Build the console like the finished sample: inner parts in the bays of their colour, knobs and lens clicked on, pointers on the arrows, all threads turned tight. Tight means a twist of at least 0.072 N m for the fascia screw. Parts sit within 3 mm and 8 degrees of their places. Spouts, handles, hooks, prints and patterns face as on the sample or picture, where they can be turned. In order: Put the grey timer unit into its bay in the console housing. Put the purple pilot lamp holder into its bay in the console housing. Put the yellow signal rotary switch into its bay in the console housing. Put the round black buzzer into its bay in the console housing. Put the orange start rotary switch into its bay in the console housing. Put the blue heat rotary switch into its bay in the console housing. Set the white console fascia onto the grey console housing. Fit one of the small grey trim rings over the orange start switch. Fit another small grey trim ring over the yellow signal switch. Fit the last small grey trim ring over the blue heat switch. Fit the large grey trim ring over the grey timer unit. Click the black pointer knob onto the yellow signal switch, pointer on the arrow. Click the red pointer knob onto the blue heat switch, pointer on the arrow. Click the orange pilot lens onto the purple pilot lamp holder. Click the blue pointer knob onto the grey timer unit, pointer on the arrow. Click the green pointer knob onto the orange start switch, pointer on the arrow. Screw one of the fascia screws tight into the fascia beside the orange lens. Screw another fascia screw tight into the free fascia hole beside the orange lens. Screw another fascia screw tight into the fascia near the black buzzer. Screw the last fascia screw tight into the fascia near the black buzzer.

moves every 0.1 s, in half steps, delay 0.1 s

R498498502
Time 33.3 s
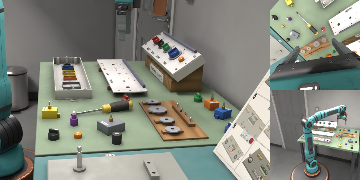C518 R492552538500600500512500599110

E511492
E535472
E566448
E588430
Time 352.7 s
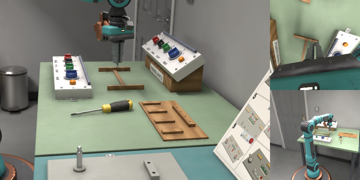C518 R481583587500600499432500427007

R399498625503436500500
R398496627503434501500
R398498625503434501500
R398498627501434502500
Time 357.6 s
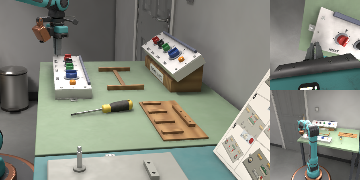C518 R415599669499600501567501426007

R497508500499506499500
R497504500499534499500
R497502500499568499500
R498500499500602500500
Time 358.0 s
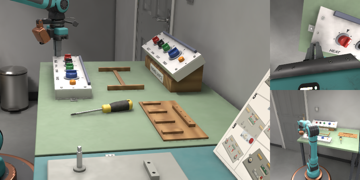C518 R415601669500600500559500419007

R498500499500622500500
R498500499500632500500
R498500500500636500500
R498500500500636500500
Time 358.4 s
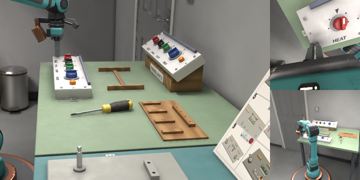C518 R415601670500600500490500400007

R498500498500636500500
R497500499500636500500
R497500500500636500500
R499500499500638500500
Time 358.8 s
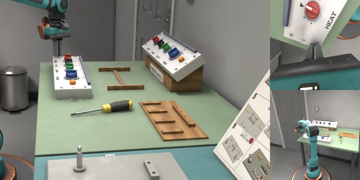C518 R415601670500600500427500432007

R498500499500638500500
R498500499501638498500
R498500500500636498500
R498500498500636500500
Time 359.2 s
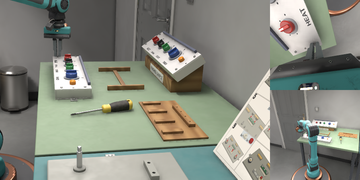C518 R415601670500600500402500518007

R498500499500636500500
R497500499500636500500
R499500498500636500500
R498500499500638500500
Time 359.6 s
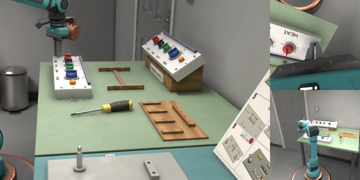C518 R415601670500600500447500585007

R498500499500638500500
R499498498500636500500
R498498498500636500500
R498498498500636500500
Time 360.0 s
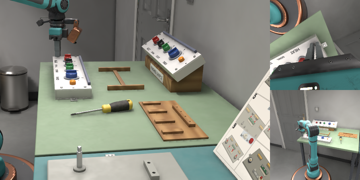C518 R415601670500600500526500596007

R497498499498636501500
R497498499498636501500
R497498500499636501500
R497498498500634500500
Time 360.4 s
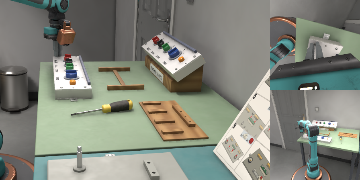C518 R415601669500600500589500546007

R498498499500622500500
R498498500500604500500
R498498498500568500500
R498498498500534500500
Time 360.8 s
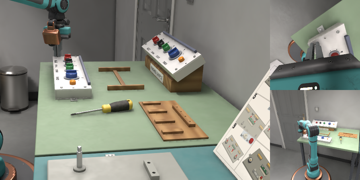C518 R415601669500600500598500482007

hold
hold
hold
R497498499500500500510
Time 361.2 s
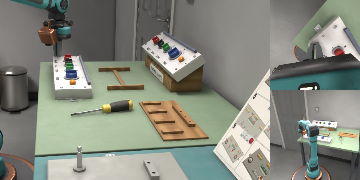C518 R415601669500600500595500468007

hold
hold
hold
R497498499500488500500
R497498499500458500500
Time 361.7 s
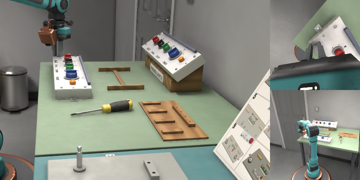C518 R415601669500600500595500468017

R497498499500422500500
R498498500500392500500
R498498500500376500500
R498498500500368500500
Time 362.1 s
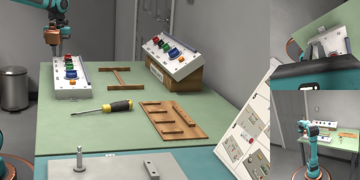C518 R415601669500600500599500515017

R499498498500366500500
R498498499501364498500
R498498499501364498500
R497498500502364499500
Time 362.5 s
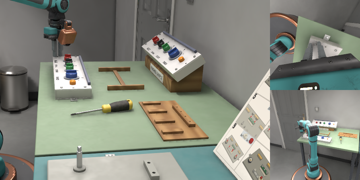C518 R415601670500600500557500582017

R499498498500366500500
R498498499500366500500
R498498498500366500500
R498498498500366500500
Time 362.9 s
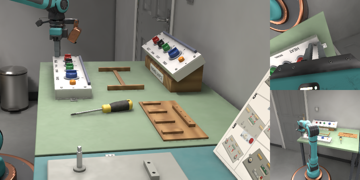C518 R415601669500600500488500599017

R499498497500366500500
R498498499500366500500
R499498499500364500500
R497498500501364502500
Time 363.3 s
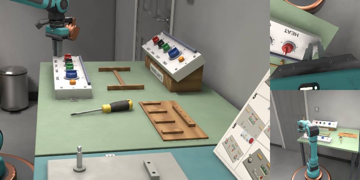C518 R415601669500600500414500551017

R497498499501364502500
R498498498500366500500
R498498500500366500500
R498498500500366500500
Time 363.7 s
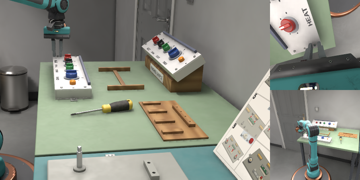C518 R415601669500600500404500471017

R498498499500366500500
R498498499500366500500
R499496499500366500500
R499498498500364500500
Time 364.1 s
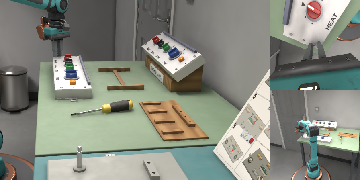C518 R415601669500600500447500415017

R499498498500364500500
R498498498500368500500
R498498500500384500500
R498498499500406500500
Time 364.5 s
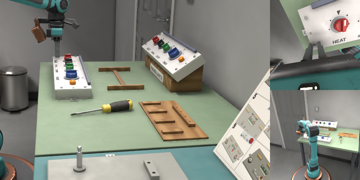C518 R415601669500600500535500406017

R498498499500436500500
R498498499500460500483
hold
hold
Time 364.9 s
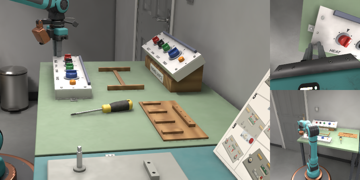C518 R415601669500600500566501425009

hold
R499498499499508499500
R499498499499536499500
R499498499500572500500
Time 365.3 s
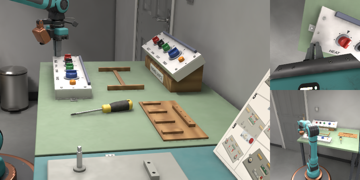C518 R415601669500600500567500425007

R498498499500606500500
R498498499500624500500
R498498499500634500500
R498498498500636500500
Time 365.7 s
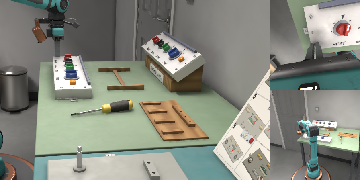C518 R415601669500600500521500402007

R500498498500638500500
R500498498500638500500
R498498496500638500500
R499498496499638498500
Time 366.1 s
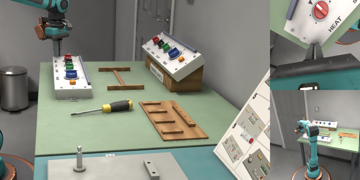C518 R415601670499600500434500425007

R498498496499638499500
R498498496498638499500
R497498495500636500500
R496498496500636500500
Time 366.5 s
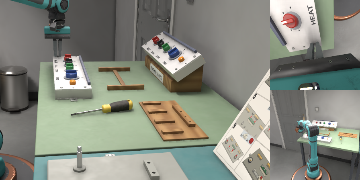C518 R415601670500600500400500499007

R498498496500636500500
R496498495498638501500
R495498496498638501500
R496498495498638501500
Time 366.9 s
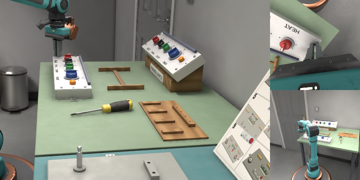C518 R415601670500600501431500573007

R495500496499638502500
R495500497497638501500
R495500497498638501500
R494500498498636500500
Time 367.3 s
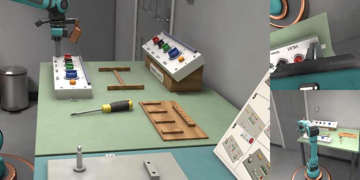C518 R415601670500600501497499600007

R496500499500636500500
R495500498500638500500
R494500499501638502500
R496500499501638501500
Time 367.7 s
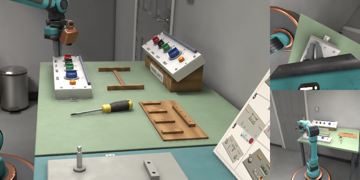C518 R415601669501600500579499562007

R496500500501636503500
R496500500499622502500
R496500499500602502500
R496500500500566500500
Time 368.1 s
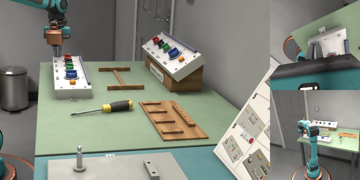C518 R415601669500600500599500488007

hold
hold
hold
hold
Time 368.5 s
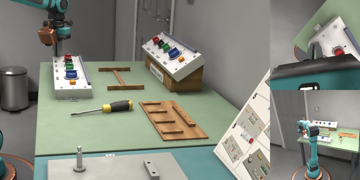C518 R415601669500600500595500468007

R498500501501500502510
hold
hold
R497498499
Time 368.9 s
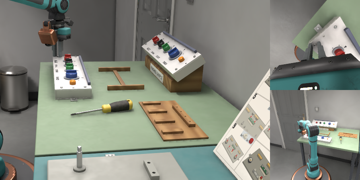C518 R415602670500600500595500467017

R497496499502486499500
R497496499502454499500
R497498499500418500500
R498498499500388498500
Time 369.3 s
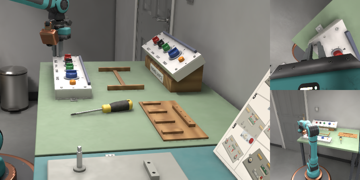C518 R415601669499600500599501490017

R498498500500374498500
R498498500500368500500
R498498499500366500500
R498498499500366500500
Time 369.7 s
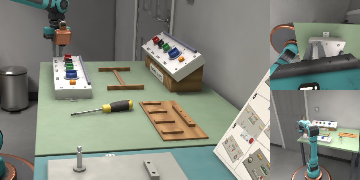C518 R415602670500600500578501563017

R498496499501364498500
R499496498500364500500
R499498498500364500500
R498498499500366500500
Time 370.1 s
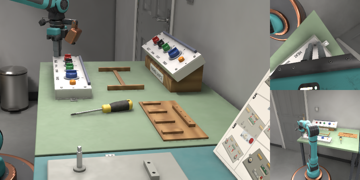C518 R415601670500600499506501600017

R498498498502366500500
R498498498502366500500
R499498497500366500500
R498498499500366500500
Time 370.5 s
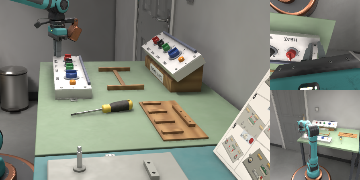C518 R415601669500600500439500580017

R497498500500366500500
R497498500500364500500
R497498499500364500500
R500496498500366500500
